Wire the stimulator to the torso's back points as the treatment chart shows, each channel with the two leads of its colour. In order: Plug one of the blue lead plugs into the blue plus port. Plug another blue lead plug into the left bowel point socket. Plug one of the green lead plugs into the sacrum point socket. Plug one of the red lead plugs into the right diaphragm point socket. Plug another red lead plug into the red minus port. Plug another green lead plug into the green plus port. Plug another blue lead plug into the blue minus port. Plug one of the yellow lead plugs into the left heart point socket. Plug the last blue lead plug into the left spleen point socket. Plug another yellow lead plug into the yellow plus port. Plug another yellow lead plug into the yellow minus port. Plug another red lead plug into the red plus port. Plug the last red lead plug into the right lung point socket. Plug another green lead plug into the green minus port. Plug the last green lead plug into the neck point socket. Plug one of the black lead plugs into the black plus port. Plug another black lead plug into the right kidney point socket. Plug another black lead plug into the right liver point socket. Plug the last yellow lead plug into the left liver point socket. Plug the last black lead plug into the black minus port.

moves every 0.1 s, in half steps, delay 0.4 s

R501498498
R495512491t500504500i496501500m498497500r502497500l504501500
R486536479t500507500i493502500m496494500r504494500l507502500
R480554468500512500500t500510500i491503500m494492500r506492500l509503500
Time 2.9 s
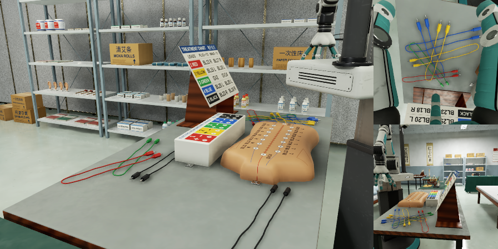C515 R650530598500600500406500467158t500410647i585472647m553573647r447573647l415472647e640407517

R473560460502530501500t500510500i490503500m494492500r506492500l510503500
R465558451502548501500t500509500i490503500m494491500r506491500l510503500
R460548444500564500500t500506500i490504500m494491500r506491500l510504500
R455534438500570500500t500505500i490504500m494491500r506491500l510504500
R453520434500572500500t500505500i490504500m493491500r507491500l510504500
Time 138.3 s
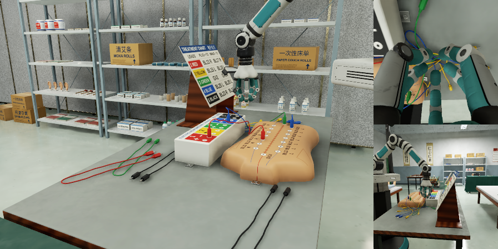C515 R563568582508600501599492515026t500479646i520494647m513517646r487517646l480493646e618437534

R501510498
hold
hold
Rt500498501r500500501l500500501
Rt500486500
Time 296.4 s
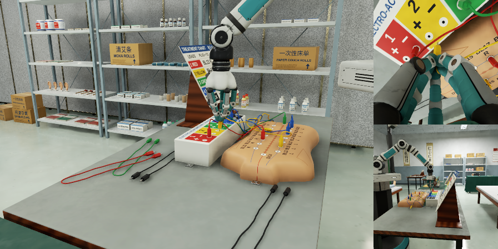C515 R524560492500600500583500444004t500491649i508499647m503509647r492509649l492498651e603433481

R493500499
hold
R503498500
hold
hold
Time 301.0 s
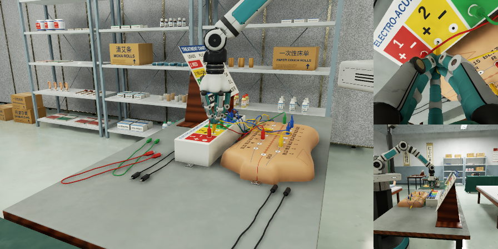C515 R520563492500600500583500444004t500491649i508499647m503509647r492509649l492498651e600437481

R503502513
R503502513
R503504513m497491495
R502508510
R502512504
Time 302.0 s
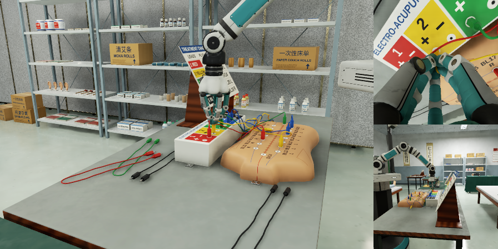C515 R519565496500600500583500444002t500492649i507499646m503508646r493507648l491499651e599439483

R503514500t500511493i490502494m496490494r509490492l517504491
Rt500512493i489503494m495489494r510489492l518505491
Rt500513493i487503493m494488493r510488491l519505490
Rt500514492i486503492m494487492r511487490l521506489
R504514501t500515492i485503491m493486491r512486489l522506488
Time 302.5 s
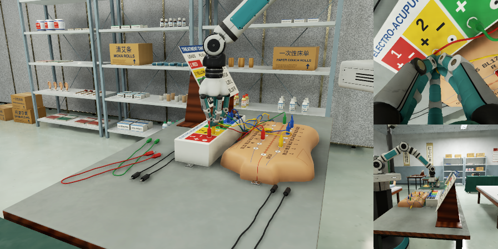C515 R519566496499600500583500444001t500493648i507499646m503508646r493507648l492498651e599440483

Rt500515491i485503490
R504512501t500508494i491501494m496491494r508491492l514504492
R504510501t500494499i503497498m503501498r500501496l499499497
Rt500492496i512494500m508508500r495509498l490495496
R504502501t500488499i513494501m509509501r494510499l486494497
R504476501t500490500i511495502m510510503r494510501l482493497
R507448501500504500500m507508502r497505501l487495496
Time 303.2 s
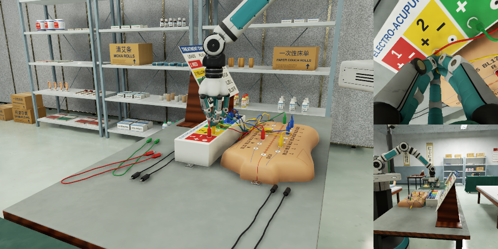C515 R519566496500600500583500444001t500493648i507499646m503508646r493507648l492499651e599440483

R520428504500522500500i502499500m504504501l491497496
R540422512500544500500m499500500r500499500l499500499
R568440521500566500500m498498500l504501502
R590466529500582500500l505502503
R602484534500588500500l505502502
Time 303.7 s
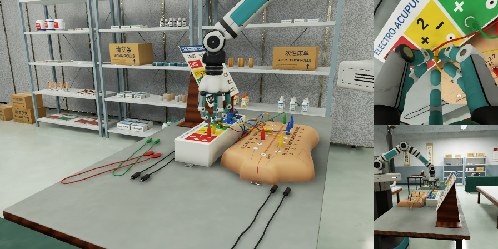C515 R520560497500600500581500441027t500480647i520493647m514519647r488517646l476492645e603434483

R604494533498588499500
R604500533498586499500
R603502535500586497500
R603512535501588498500
R596526531501588498500
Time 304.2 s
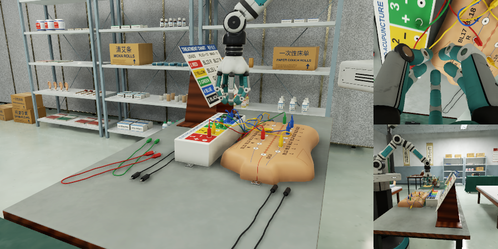C515 R542549504499600500523500403026t500479647i520493646m513517647r488516646l479493647e619418485

R568544521498586499500
R537558512498580499500
R517554504501562498500
R507538501501540498500
R503520500500518500500
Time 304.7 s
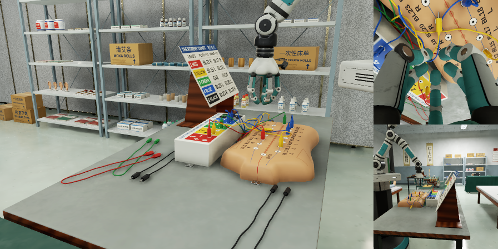C515 R569555513499600500437499422026t500479647i520493646m512517647r488516646l480494647e629413489

hold
hold
hold
Rt500488499
hold
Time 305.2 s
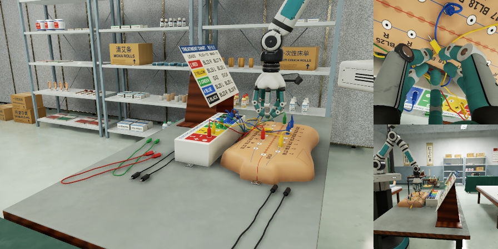C515 R571564514500600500415500447026t500479647i520493646m512517647r488516646l480494647e624417492

Rt500487500
Rt500488501
hold
hold
Rt500498500
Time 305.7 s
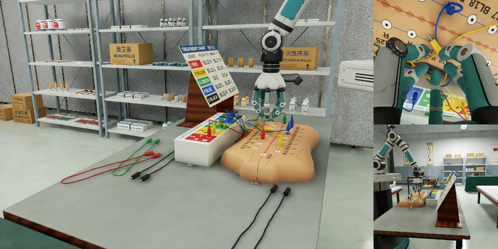C515 R571564514500600500415500447034t500466646i520493646m512517647r488516646l480494647e624417491

R504498498500502500500
hold
R501498498
hold
hold
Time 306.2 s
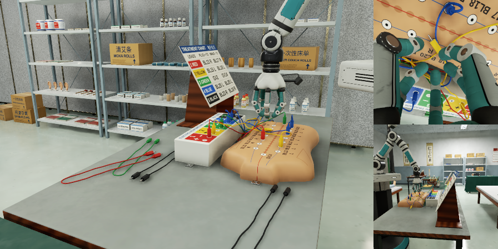C515 R571564514500600500415500447039t500459647i520493646m512517647r488516646l480494647e624417491

R503498500t500511500i499501501m505506500r495507501
Rt500513501r495507500
Rt500514501m505507500r495507500
Rt500513499
hold
Rt500505499
hold
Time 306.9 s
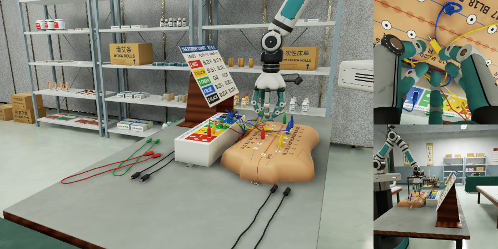C515 R571564514500600500415500448040t500471648i520494647m517522647r483522646l480494647e624417491

hold
hold
R507514501
R512530504
R513536506502502501500
R512534504
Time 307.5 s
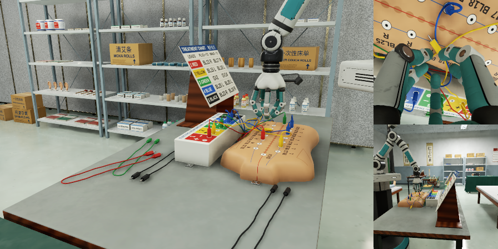C515 R571564514500600500415500448038t500480647i519494647m518525647r482524646l480494647e624417491

R510534500500502500500
R506534499
R503524500
R503514500
hold
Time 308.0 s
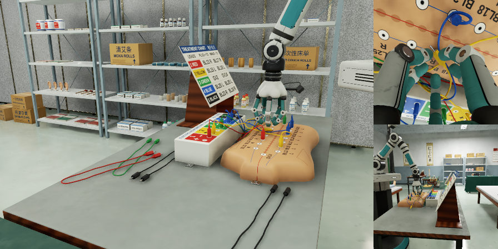C515 R573573515500600500414500449038t500480647i519494647m518525647r482524646l480494647e619422495

R501500498
hold
hold
Rm496494501r505494501
hold
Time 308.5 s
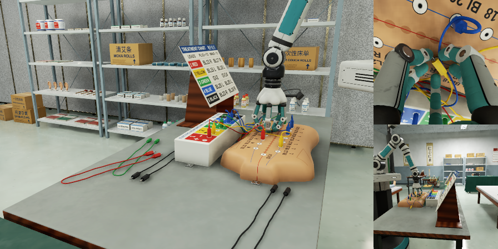C515 R573577515500600500414500449038t500480647i519494647m518525647r482524646l480494647e616424496

Rm496494501
Rm495493499r505494499
hold
Rm495494498r504495499
Rm493494497r505494498
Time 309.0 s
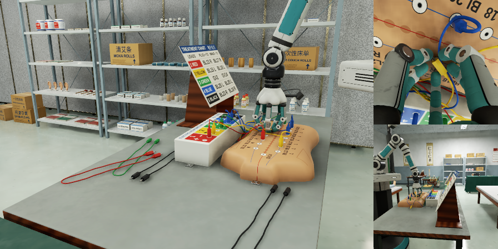C515 R573577515500600500414500449030t500480647i519494647m515520648r486519648l480494647e616424496

Rm491494496r507493497
Rt500501499m491495496r509493496
Rm491497496r511495495
Rt500503498m491500496r512497495
hold
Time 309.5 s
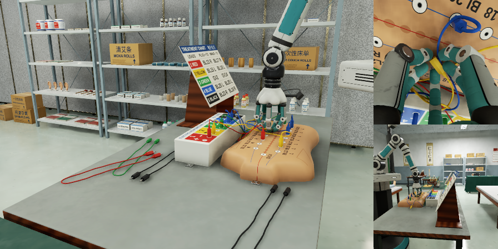C515 R573577515500600500414500449022t500479647i519494647m511513647r487514647l480494647e616424496

R504498501
R505490504500498500500
R508482509500496500500
R515486525500490500500
R521496538502486501500
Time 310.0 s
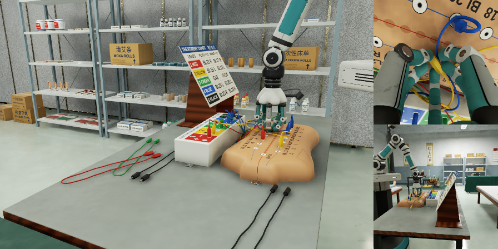C515 R574577515500600500414500449020t500481646i519494647m511512645r488513647l480494647e616424496

R518508532502488501500
R512514517500492500500
R505510507
hold
Rt500498502m499503502r501502500
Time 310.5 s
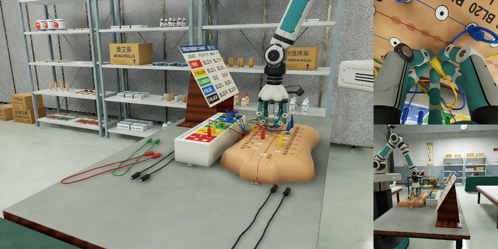C515 R577576522500600500419500441020t500481646i519494647m511513645r488513647l480494647e619423499

Rt500497503m499505503r502503499
Rt500487501m503508500r498506499
Rt500490498m503507500r498507500
Rt500490497m504506500r496507500
Rt500489499m505505499r497503501
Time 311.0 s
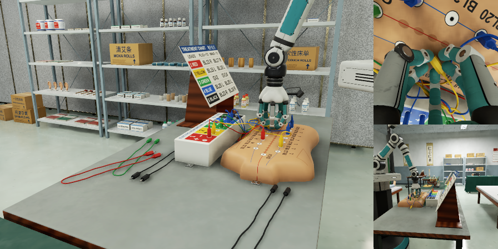C515 R577577523500600500420500440022t500480646i519494647m512514647r487515647l480494647e619424500

Rt500491501m502500499r499499501
Rt500493502m499498499r501497500
Rr502498499
Rt500498501m497498501
Rt500499500
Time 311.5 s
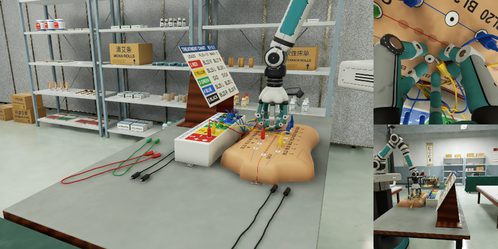C515 R577578523500600500420500440045t500463645i519494647m517522646r484521648l480494647e618424500

hold
hold
R503482500
R501468498
R495464491
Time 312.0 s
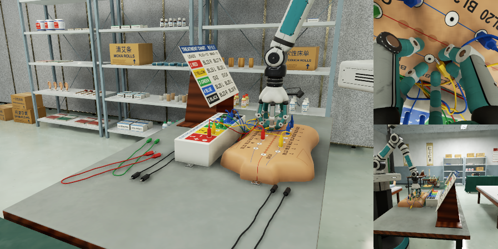C515 R577578523500600500420500440043t500460647i519494647m515520647r486519647l480494647e618424500

R487470484
R483478483
R484486485
R492492491
hold
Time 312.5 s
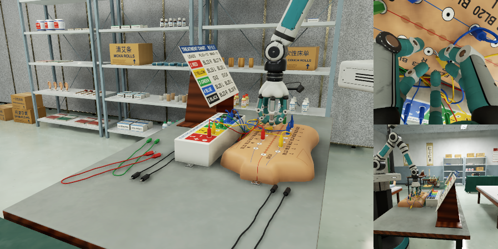C515 R576571521500600500420500440043t500460647i519494647m514519647r486519647l480494647e622420497

hold
R497508495500504500500
R492518491501510498500
R490520490501510498500
R490518490501510498500
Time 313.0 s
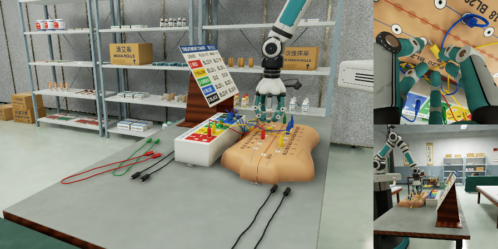C515 R573569519500600500420500440043t500460647i519494647m514519647r486519647l480494647e622420496

R495520493
R500522497
R503518500
R503510500
R503504500
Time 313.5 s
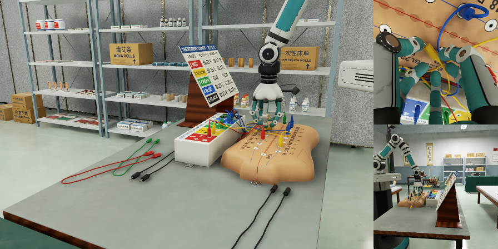C515 R571575517502600501415502447043t500460647i519494647m514519647r486519647l480494647e616424496

Rt500499500
hold
Rt500500499
hold
Rt500501500
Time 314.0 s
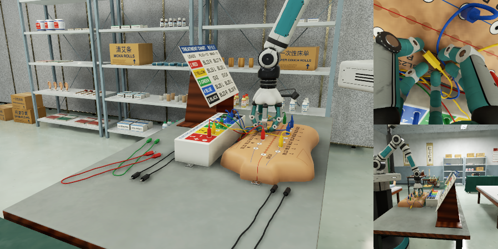C515 R571578517502600501415502447043t500459647i519494647m514519647r486519647l480494647e615426497

R501500498t500500501
R501502498
hold
R503502500
hold
hold
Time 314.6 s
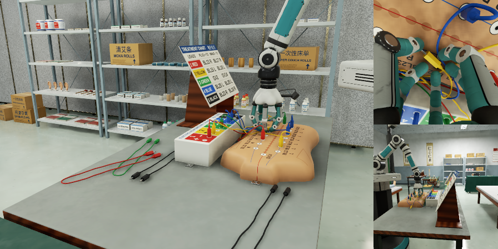C515 R571578517502600501415502447043t500459647i519494647m514519647r486519647l480494647e614426497

R498510496i500500499
R494520492
R490528490i501500500
R489536488i502502500l500503500
R492546491t500503499i503506502l499506501
